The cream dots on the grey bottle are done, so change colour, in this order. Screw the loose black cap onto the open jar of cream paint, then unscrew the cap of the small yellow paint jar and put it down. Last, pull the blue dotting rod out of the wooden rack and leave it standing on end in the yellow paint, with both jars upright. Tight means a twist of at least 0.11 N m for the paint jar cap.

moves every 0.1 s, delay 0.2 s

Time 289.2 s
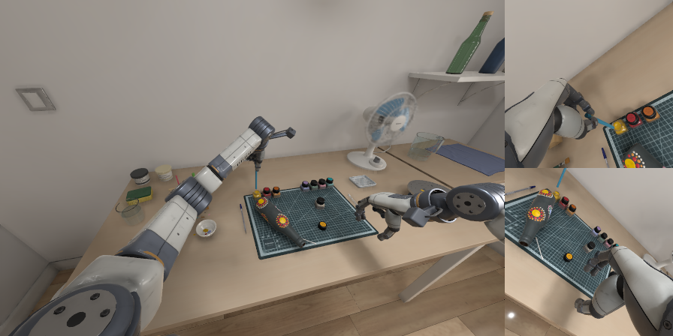C534 R583601323500600500469500595050t515514624i524579625m506579625r490540566l479539560e605558236 L505595389500600500523500403000t515462624i516444625m507456566r490458559l479459553e463571321

hold
hold
hold
hold
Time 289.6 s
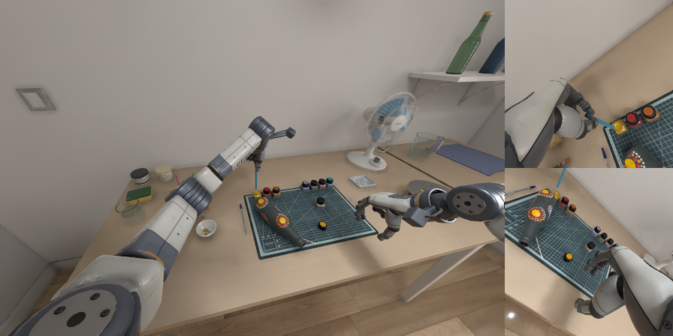C534 R583601323500600500469500595050t515514624i524579625m506579625r490540566l479539560e605558236 L505595389500600500523500403000t515462624i516444625m507456566r490458559l479459553e463571321

hold
hold
hold
hold
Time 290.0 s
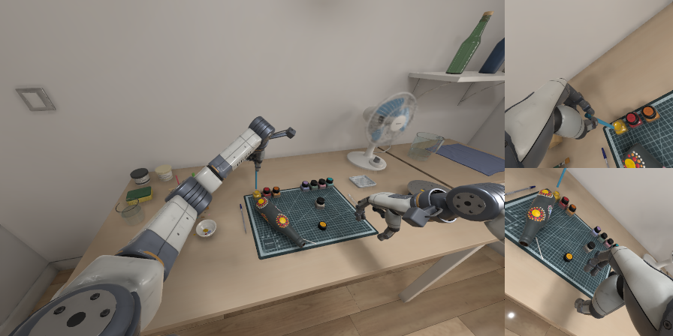C534 R583601323500600500469500595050t515514624i524579625m506579625r490540566l479539560e605558236 L505595389500600500523500403000t515462624i516444625m507456566r490458559l479459553e463571321

hold
hold
hold
Lt500497499i501505498m500500501r500500501l500500501
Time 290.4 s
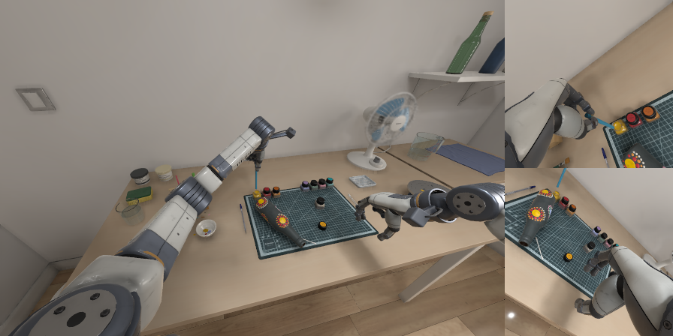C534 R583601323500600500469500595050t515514624i524579625m506579625r490540566l479539560e605558236 L505595389500600500523500403000t515462624i516444625m507456566r490458559l479459553e463571321

hold
hold
hold
hold
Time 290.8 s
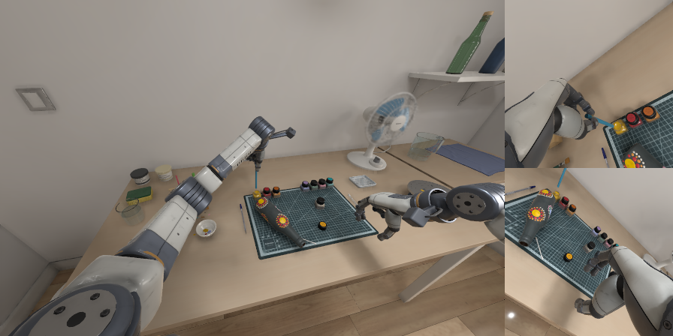C534 R583601323500600500469500595050t515514624i524579625m506579625r490540566l479539560e605558236 L505595389500600500523500403000t515463624i516444625m507456567r490458560l478459554e463571321

hold
hold
hold
hold
